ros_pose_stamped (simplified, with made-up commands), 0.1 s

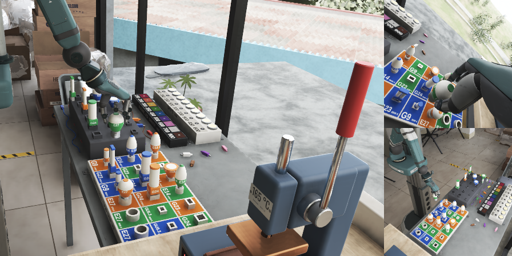R 125 487 278, 0 -1 -100, 16 99 -1, 27, tips 14 17 124, 15 74 125, 6 45 62. Base. Camera 1203 200 787, -81 41 -42, 41 91 10
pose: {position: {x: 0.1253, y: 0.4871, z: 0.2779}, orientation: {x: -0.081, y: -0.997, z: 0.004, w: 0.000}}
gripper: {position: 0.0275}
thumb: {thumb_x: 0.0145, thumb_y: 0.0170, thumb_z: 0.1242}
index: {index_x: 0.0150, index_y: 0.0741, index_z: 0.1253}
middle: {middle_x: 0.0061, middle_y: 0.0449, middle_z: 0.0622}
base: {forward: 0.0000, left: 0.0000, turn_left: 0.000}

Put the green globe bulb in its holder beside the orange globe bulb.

pose: {position: {x: 0.1245, y: 0.4871, z: 0.2781}, orientation: {x: -0.080, y: -0.997, z: 0.004, w: 0.001}}
gripper: {position: 0.0127}
thumb: {thumb_x: 0.0148, thumb_y: 0.0320, thumb_z: 0.1218}
index: {index_x: 0.0165, index_y: 0.0593, index_z: 0.1223}
middle: {middle_x: 0.0061, middle_y: 0.0450, middle_z: 0.0621}
base: {forward: 0.0529, left: 0.0000, turn_left: 0.000}
